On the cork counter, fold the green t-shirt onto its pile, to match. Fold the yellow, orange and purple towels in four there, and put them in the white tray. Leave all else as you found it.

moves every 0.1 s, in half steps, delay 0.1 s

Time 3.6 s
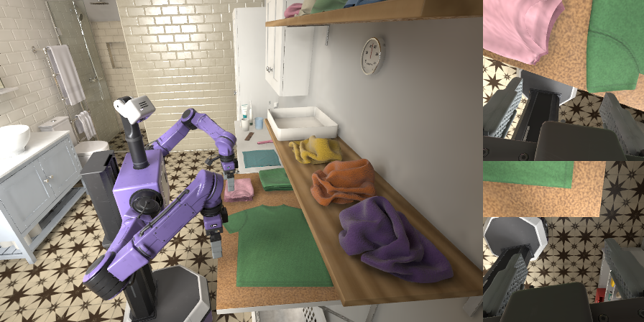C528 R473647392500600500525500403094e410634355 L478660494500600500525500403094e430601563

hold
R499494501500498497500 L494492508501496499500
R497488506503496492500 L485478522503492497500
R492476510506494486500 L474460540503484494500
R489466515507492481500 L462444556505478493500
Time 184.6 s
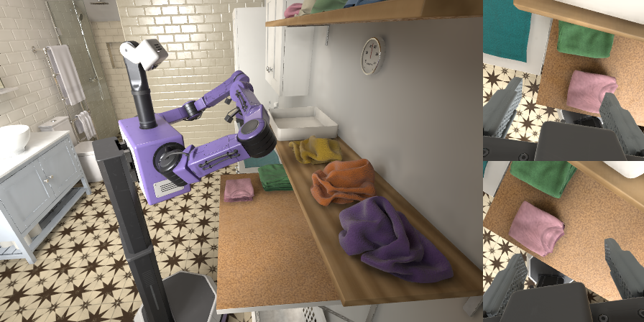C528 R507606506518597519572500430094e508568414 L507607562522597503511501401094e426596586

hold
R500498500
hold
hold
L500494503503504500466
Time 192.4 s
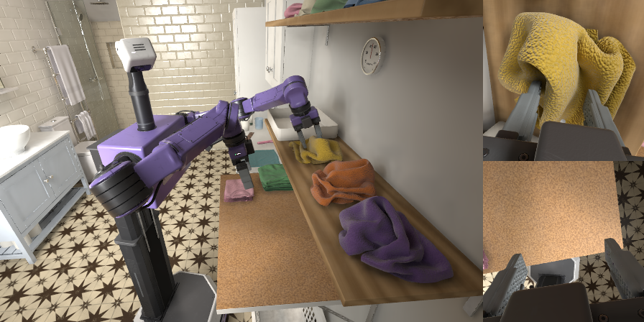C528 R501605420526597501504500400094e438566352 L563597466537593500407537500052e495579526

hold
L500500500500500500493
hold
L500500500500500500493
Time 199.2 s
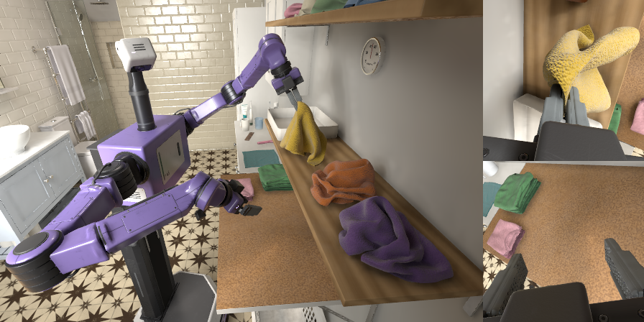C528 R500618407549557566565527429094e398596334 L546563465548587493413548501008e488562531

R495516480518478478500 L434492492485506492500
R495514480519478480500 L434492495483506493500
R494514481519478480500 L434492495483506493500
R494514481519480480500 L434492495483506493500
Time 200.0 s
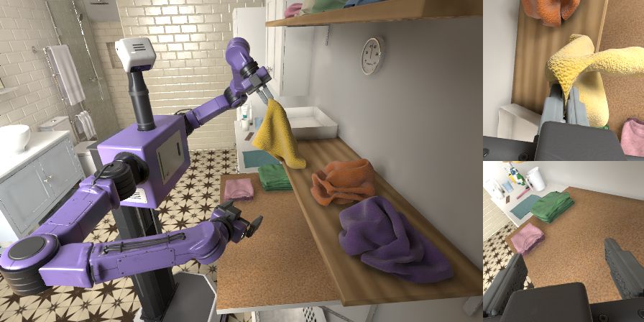C528 R498623399540527588586521454094e394598334 L522559462554579472417556497008e489568543

R493516480518478481500 L437470492484508509500
R493516480518478481500 L439466493484510512500
R491516478519478480500 L439466493484510512500e494490503
R491514478518480478500 L439466493484510512500e491486508
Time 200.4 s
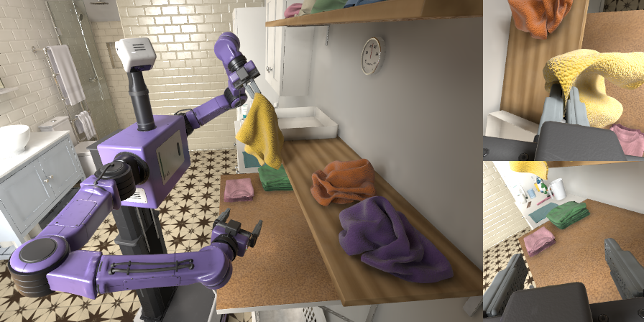C528 R497626396529513595594515469094e399599334 L511554461548579462414551497008e489568543

R493514477518480478500 L438466494484510512500e490482509
R491514478519480480500 L437464492484510512500e493488504
R493516480519478480500 L438466494485510511500e494490503
R492514483517482482500 L448470493487510509500e493488504
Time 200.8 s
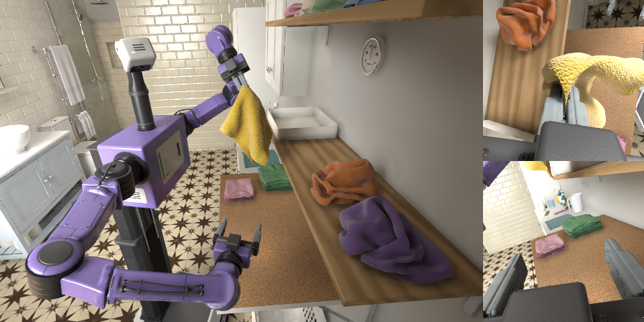C528 R495629392518498598598505482094e406601334 L500548459540578451410544497008e487565544

R495512486512486486500 L461478495490508507500e491488508
R495506491507492493500 L476486497494504505500e494492505
Le497496503
hold
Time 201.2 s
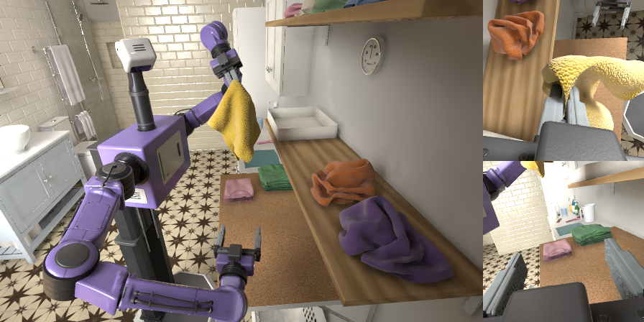C528 R494630389511491599599500489094e410603335 L495545459536577447409542498008e486563545

L500500500499500501500
L500500500
hold
hold
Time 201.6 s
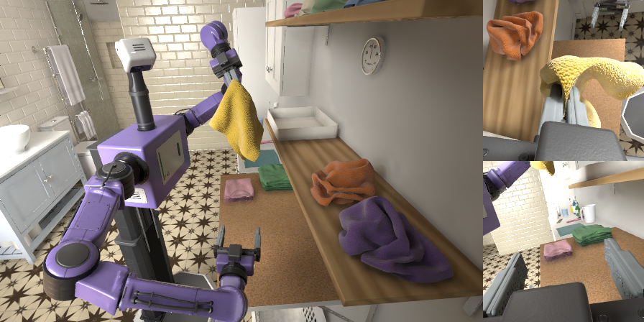C528 R494630389511491599599500489094e411603335 L495545458536577446409541498008e486563545

hold
hold
hold
R500500503
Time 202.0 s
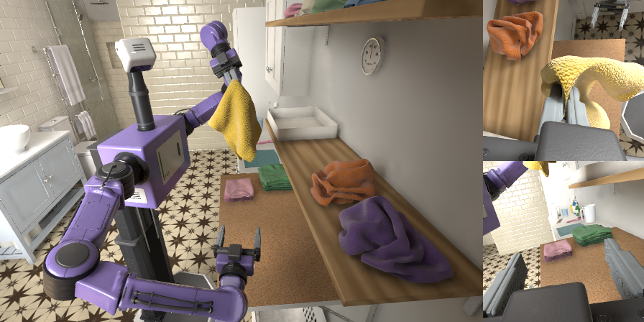C528 R494630389511491599599500489094e411603335 L494545459536577446409541498008e486563545

hold
hold
hold
hold
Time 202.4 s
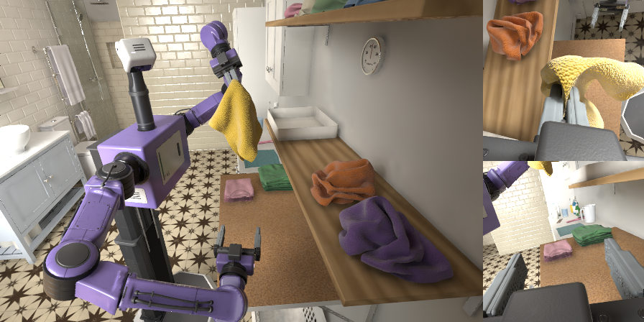C528 R494630390511491599599500489094e411603335 L495545459536577446409541498008e486563545

hold
hold
hold
hold
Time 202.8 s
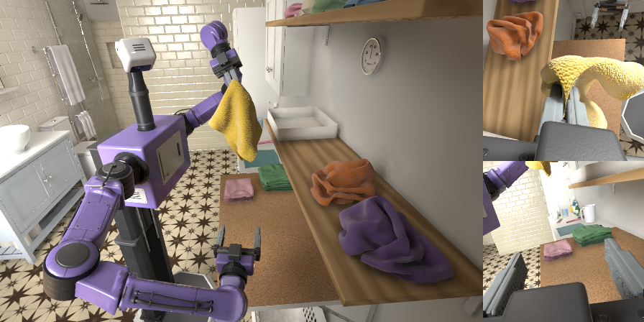C528 R494630390511491599599500489094e411603335 L495545458536577446409541498008e486563545

hold
hold
hold
hold
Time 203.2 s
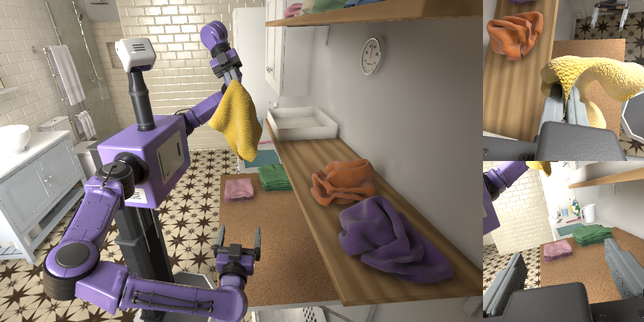C528 R494630390511491599599500489094e411603335 L495545459536577446409541498008e486563545

hold
hold
hold
hold
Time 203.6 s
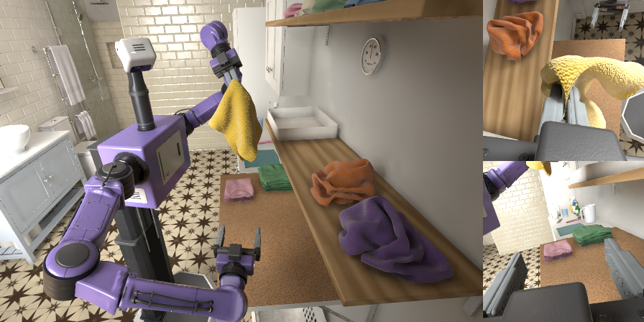C528 R494630390511491599599500489094e411603335 L495545458536577446409541498008e486563545

hold
hold
hold
hold
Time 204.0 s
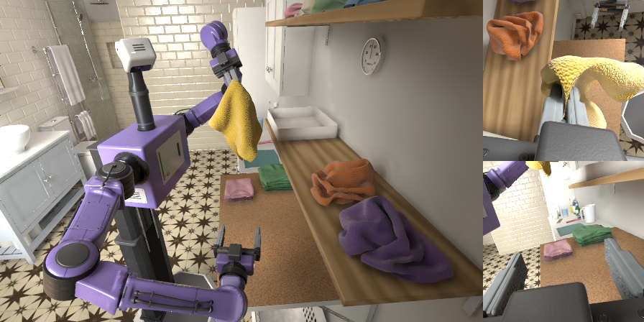C528 R494630390511491599599500489094e411603335 L495545458536577446409541498008e486563545

hold
hold
hold
hold
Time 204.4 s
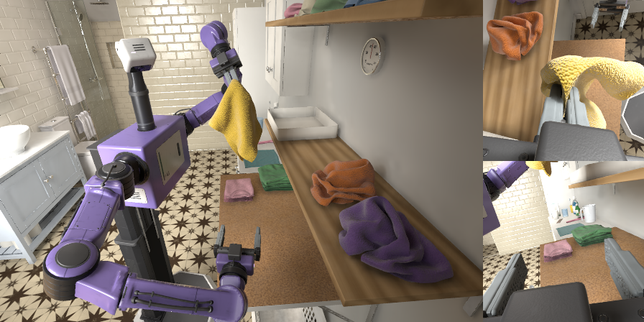C528 R494630390511491599599500489094e411603335 L495545458536577446409541498008e486563545

hold
hold
hold
hold
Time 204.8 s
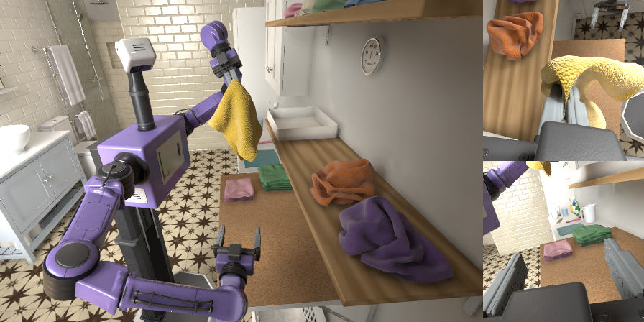C528 R494630390511491599599500489094e411603335 L495545458536577446409541498008e486563545

hold
hold
hold
hold
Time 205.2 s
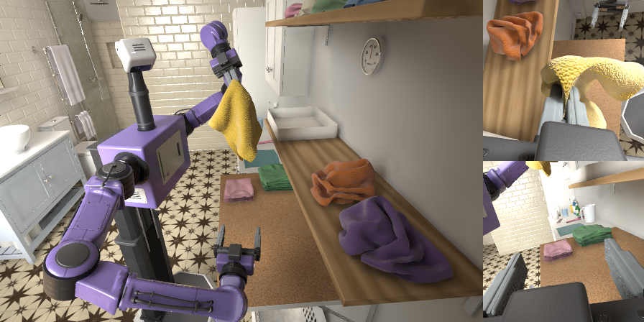C528 R494630390511491599599500489094e411603335 L495545458536577446409541498008e486563545

hold
hold
hold
R498492515503500500466
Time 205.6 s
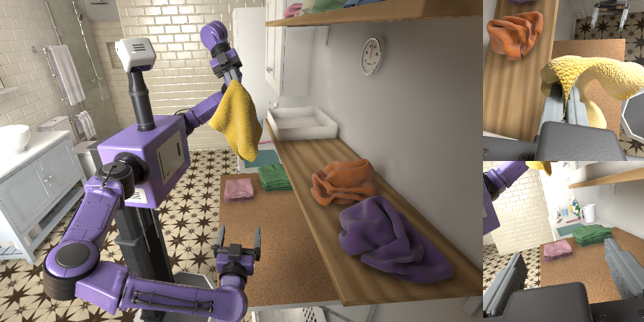C528 R494630390511491599599500489094e411603335 L495545458536577446409541498008e486563545

R497484532504502499500
R494472556509504498500
R491466570511506498500
R489462580514506498500
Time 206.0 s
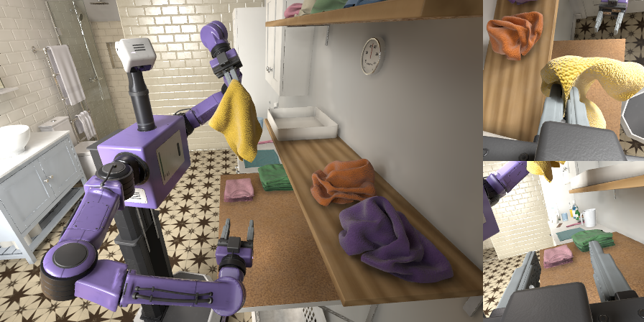C528 R493626398513487598599500487060e409602334 L495545458536577446409541498008e486563545

R490460582514506498500
R490460582514506498500
R492460580514506498500
R490462582514508498500
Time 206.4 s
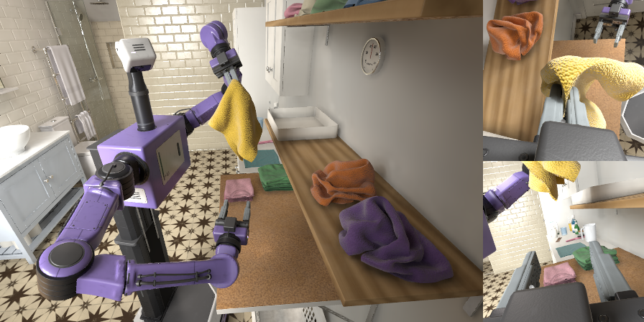C528 R492619413516478596599500483060e408602334 L495545458536577446409541498008e486563545

R492462580514508498500
R491468570511506498500
R493474555510504499500
R496484531
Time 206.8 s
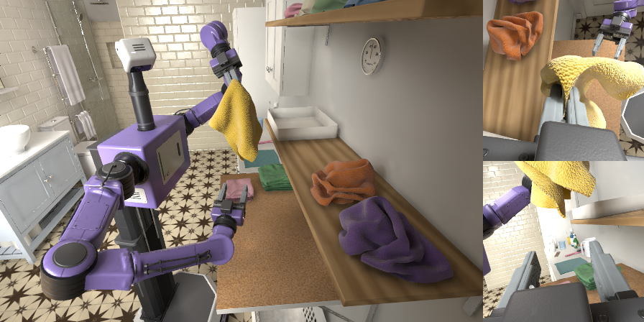C528 R490614424519471594598500480060e410602335 L494545459536577446409541498008e486563545

hold
hold
hold
R500500500
hold
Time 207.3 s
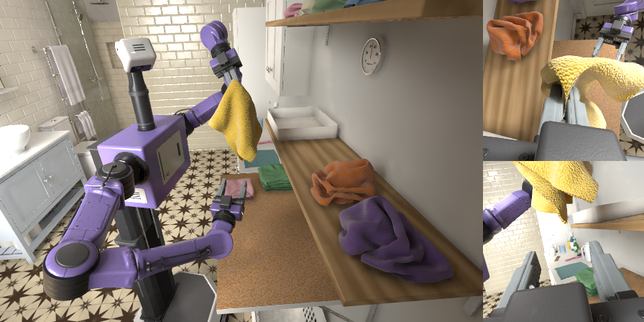C528 R490612427520469593598500479060e411602335 L494545458536577446409541498008e486563545

hold
hold
R501502501
hold
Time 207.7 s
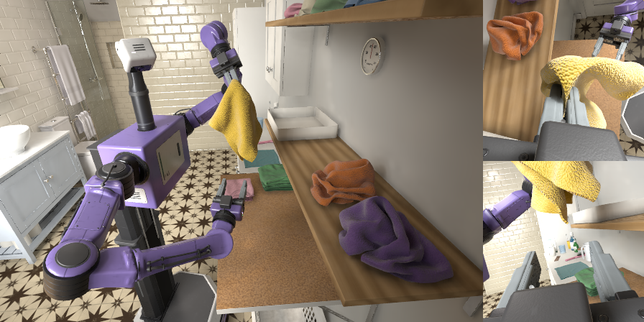C528 R490613427520470593598500479060e411603335 L495545459536577446409541498008e486563545

hold
R500500500
hold
hold
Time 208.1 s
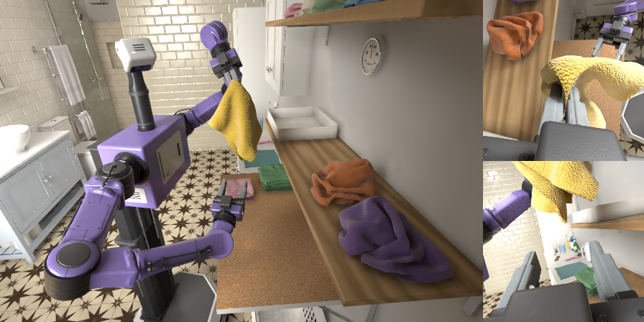C528 R490613427520470593598500479060e411603335 L495545459536577446409541498008e486563545

hold
hold
hold
hold
hold
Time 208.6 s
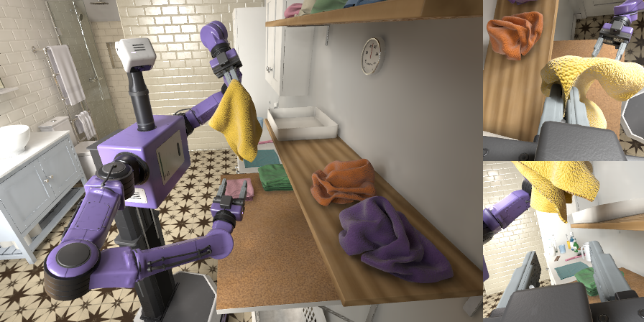C528 R490613427520470593598500479060e411603335 L495545459536577446409541498008e486563545

hold
hold
hold
hold
hold
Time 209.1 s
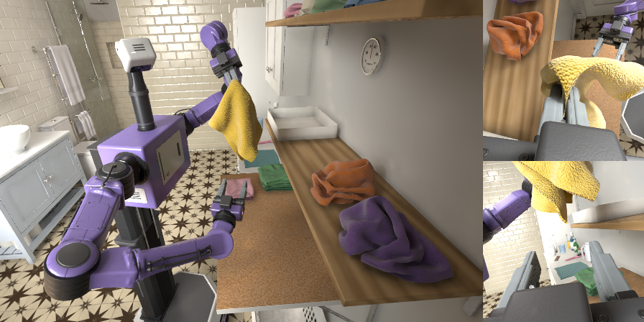C528 R490613427520470593598500479060e411603335 L495545459536577446409541498008e486563545

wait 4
R504492510502502496486
R506484522503504492500
R509476537506506486500e527512506
R510470547507508483500e531516507
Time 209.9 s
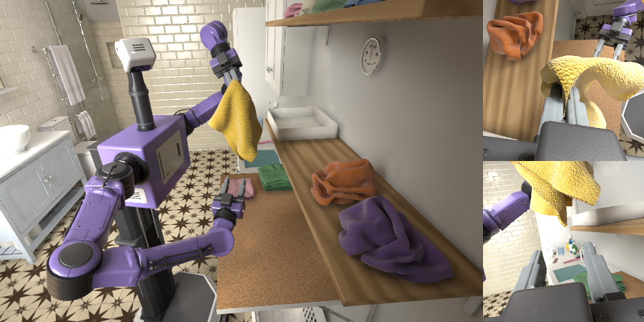C528 R491610430520467592597496477046e413603335 L494545458536577446409541498008e486563545

R513466553508508482500
R513464553508508482500
R513466553507508483500
R513466556505506488500
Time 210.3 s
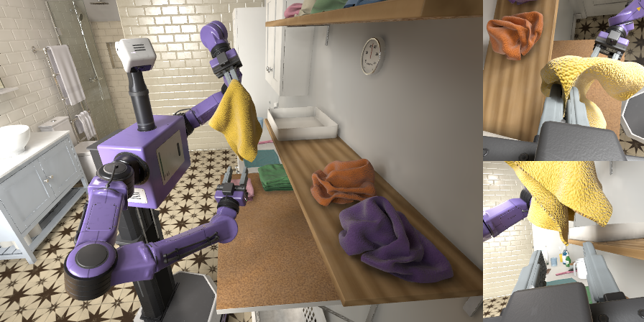C528 R493604440521460589595487472046e420606337 L495545459536577446409541498008e486563545

R513468556503504492500
R513470556
R512476549
R509482537
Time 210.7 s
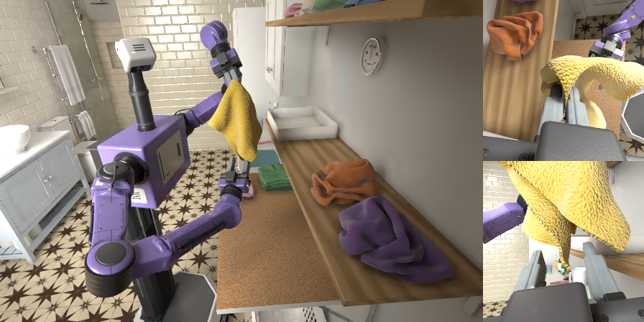C528 R495600449520458589594484471046e427607339 L495545459536577446409541498008e486563545

R504490523
hold
hold
hold
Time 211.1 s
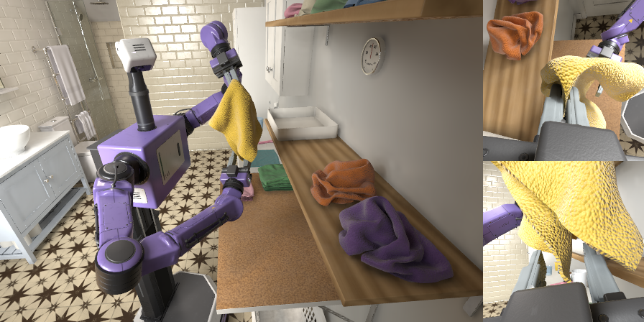C528 R496598453520458589594484471046e431608341 L495545459536577446409541498008e486563545

hold
hold
R500500500500500500493
hold
hold
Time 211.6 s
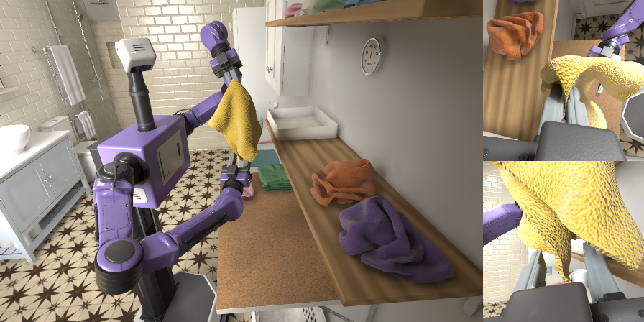C528 R496598453521458588594484471039e431608341 L495545459536577446409541498008e486563545

R500500500500500500493
hold
R500500500500500500493
hold
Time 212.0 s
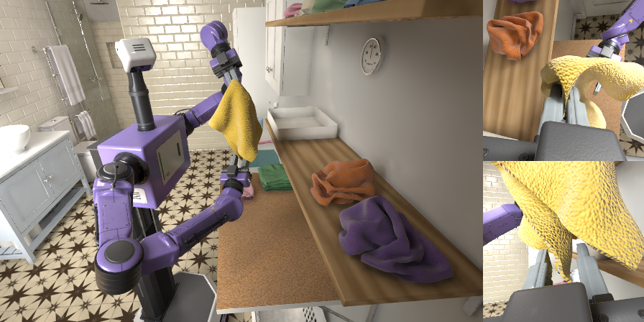C528 R496598452521458588594484471032e431608341 L495545459536577446409541498008e486563545

R500500500500500500493
hold
R500500500500500500493
hold
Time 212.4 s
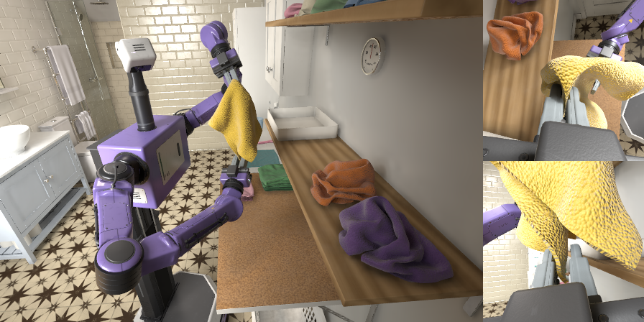C528 R496598452521458588594484470018e431608341 L495545459536577446409541498008e486563545

R500500500500500500496
hold
R500498500500500500497
hold
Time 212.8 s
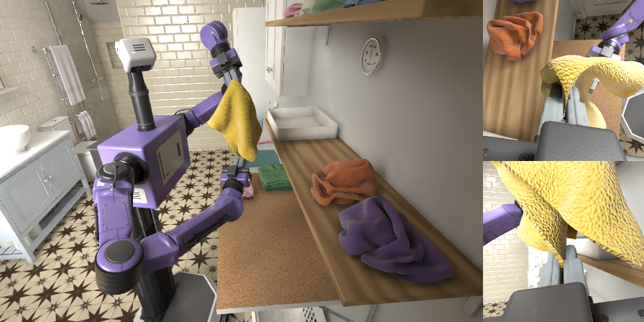C528 R496598452521458588594484470007e431608341 L495545459536577446409541498008e486563545

hold
hold
hold
hold
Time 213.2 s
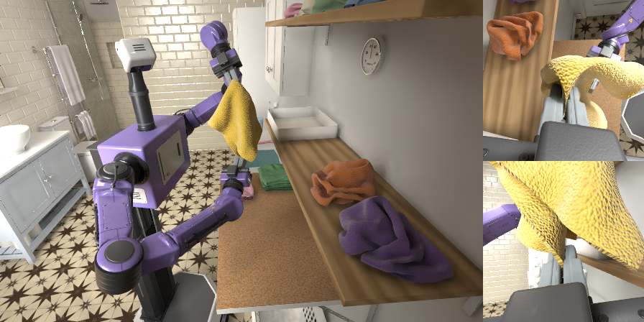C528 R496598452521458588594484471007e431608341 L494545459536577446409541498008e486563545

hold
hold
hold
hold
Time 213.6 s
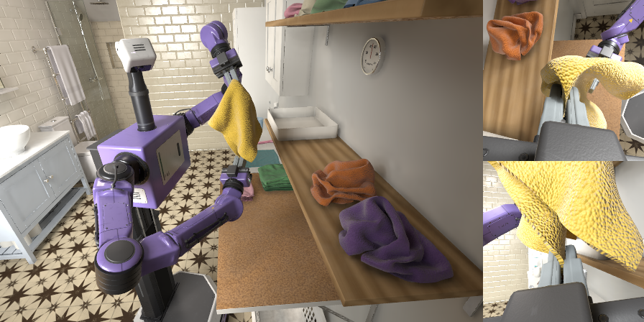C528 R496598452521458588594484470007e431608341 L495545459536577446409541498008e486563545

hold
hold
hold
hold
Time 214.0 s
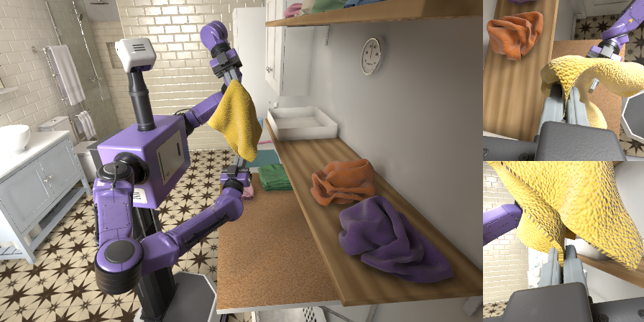C528 R496598452521458588594484471007e431608341 L495545459536577446409541498008e486563545

hold
hold
hold
hold
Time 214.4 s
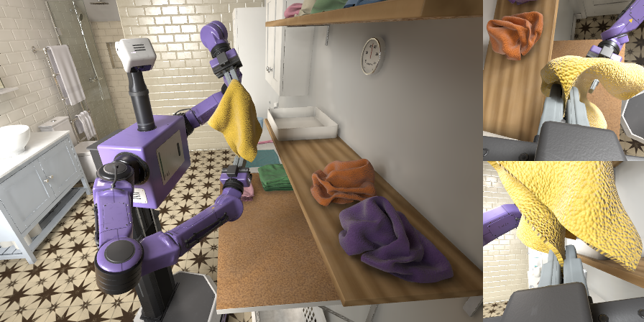C528 R496598452521458588594484471007e431608341 L495545459536577446409541498008e486563545

hold
hold
hold
hold
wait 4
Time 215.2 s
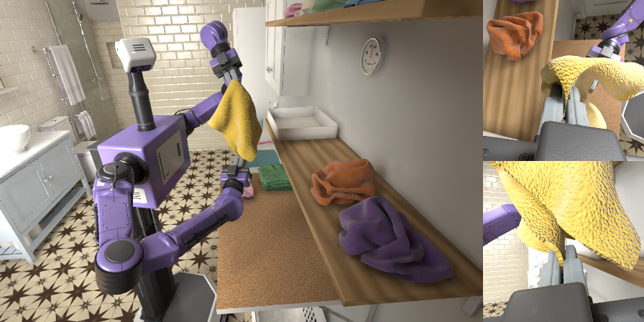C528 R496598452521458588594484471007e431608341 L495545459536577446409541498008e486563545

hold
hold
hold
hold
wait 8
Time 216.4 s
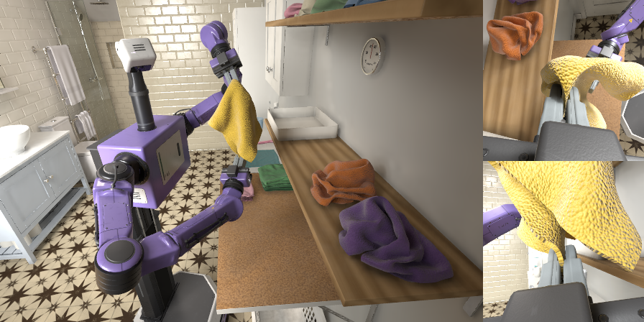C528 R496598452521458588594484471007e431608341 L495545459536577446409541498008e486563545

hold
hold
hold
hold
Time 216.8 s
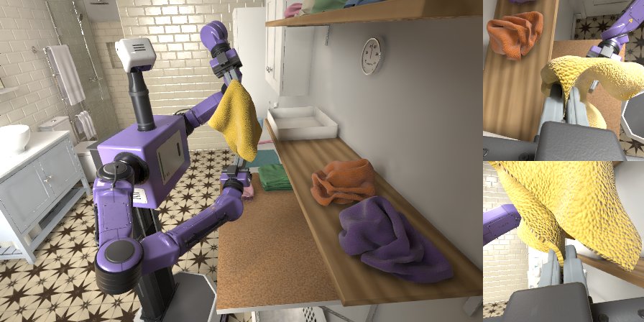C528 R496598452521458588594484471007e431608341 L495545459536577446409541498008e486563545

hold
hold
hold
hold
hold
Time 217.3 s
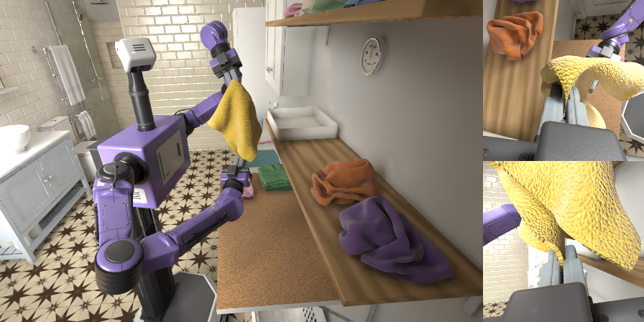C528 R496598452521458588594484471007e431608341 L495545459536577446409541498008e486563545

hold
hold
hold
hold
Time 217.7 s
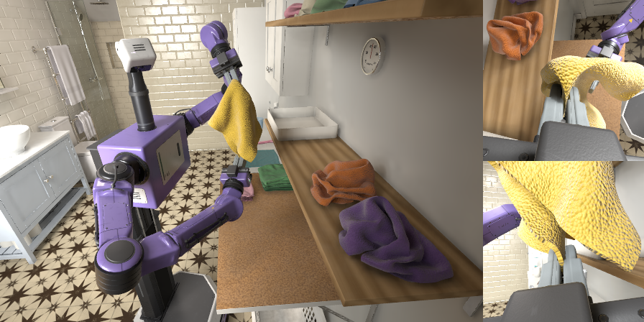C528 R496598452521458588594484471007e431608341 L495545459536577446409541498008e486563545

hold
R499494487493500504500 L500502500499502501500
R501488475485498508500 L500506500497502503500
R501480456474496513500 L499512499493502504500
R501476445468494515500 L499516499491502505500e506520513
R503472438464492519500 L497516500491504505500e506522516
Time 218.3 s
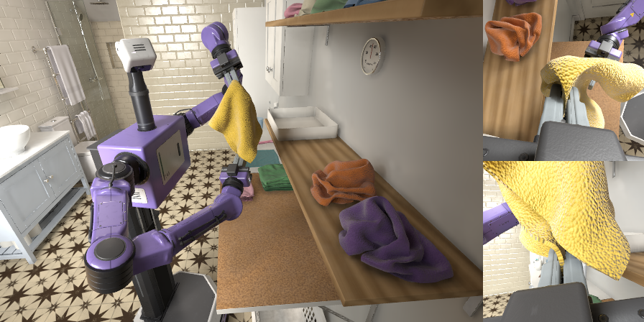C528 R496596449521466592595486473007e427603339 L495546458534576445408540498008e487565546

R503470435464492519500 L497516500491504505500e503520519
R503470435462492521500 L497516500491504505500e505522517
R502470434461492519500 L499518499490504507500e505524517
R504470432461492519500 L499518496491504508500e505522514
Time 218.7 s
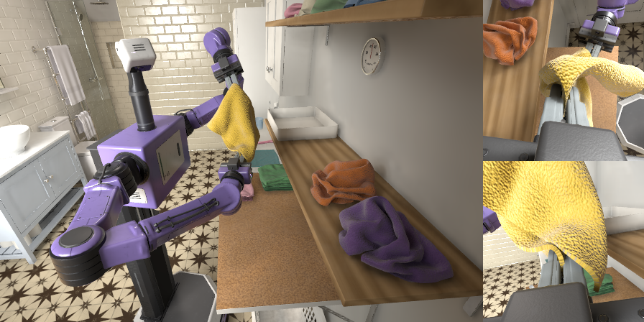C528 R497591437520489598597491480007e417593336 L494549458531574440407538498008e488569549

R502470434461494519500 L499520496493504507500e504522513
R502466439462494518500 L500520494494504508500e504520510
R500460449461496514500 L500522492494506508500e504520510
R498452456458496511500 L502522490494506508500e504520510
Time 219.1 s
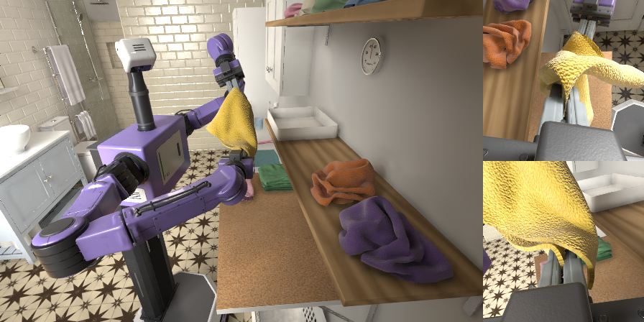C528 R497585424515518597599498485007e413585336 L494553457526572435406533499007e489574552

R496450460456496508500 L502524490494506508500e502520511
R498448462457496506500 L500524492494506508500e502520511
R498448462457496506500 L500522492494506508500e502520511
R496446460457496506500 L500522492494506508500e502520511
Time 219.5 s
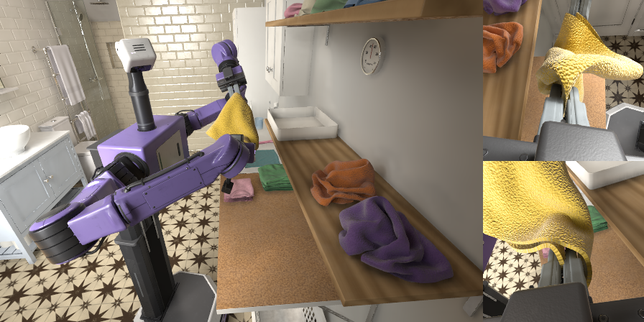C528 R497577417513540591599499486007e415579338 L494557456521570432404529501007e489576553

R495446459457498506500 L500522492494506508500e501518510
R495446459457498506500 L500522492494506508500e501518510
R496448460459498505500 L500522492494504508500e501520510
R497454467464496505500 L500520492495504507500e500514508
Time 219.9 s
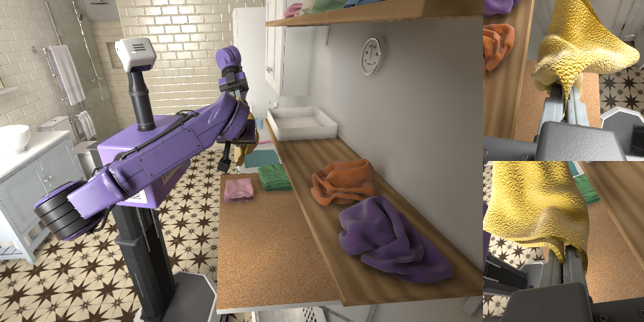C528 R497566408510565575599499487007e420566343 L495561454514568428403524504007e490580555

R499464474471496504500 L500516494497504506500e498508510
R498478486
R499490493491498502500 L499502499499502501500
hold
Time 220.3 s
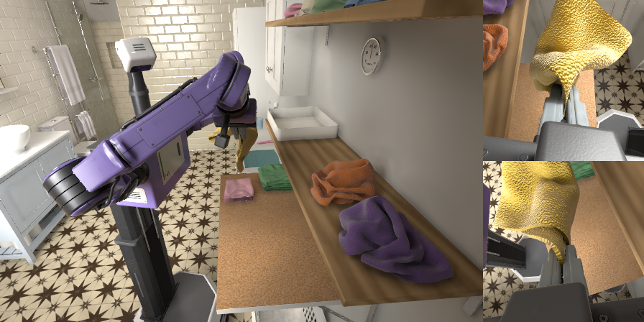C528 R496560404507576564599500489007e422560347 L495564453511567427402522505007e489581557

hold
hold
hold
L501500501500500500540
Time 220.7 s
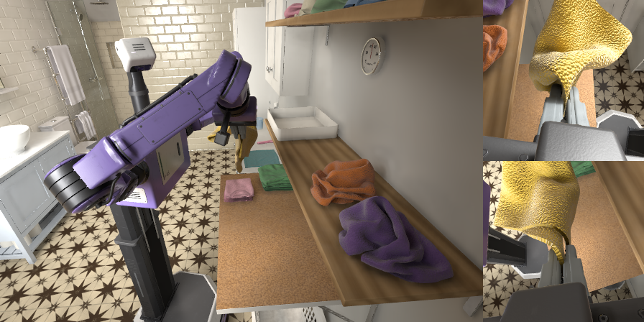C528 R496560404507577564599500489007e423560348 L495564452511567427403522505007e489582557

L500500500500500500540
L500500500500500500540
hold
hold
